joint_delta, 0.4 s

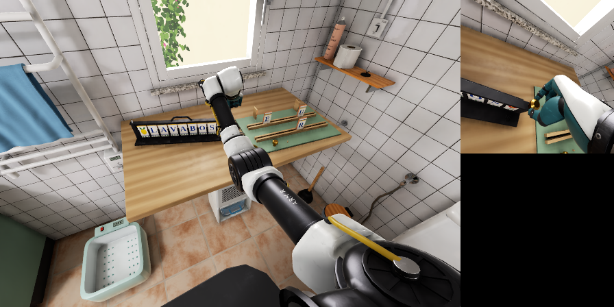R joints 62 7 53 -13 -80 26, 698 -351 123, 0 0 -100, 84 -54 0, 10, tips 17 29 124, 15 63 125, 6 45 63, -10 43 56, -22 41 51. Torso joints 328. Base. Camera 91 -41 570, 62 -33 -72, -45 -89 2

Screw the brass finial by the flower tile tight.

R496509515542507440510t499491500i500508500m500500502r500499502l501499501 B500500500
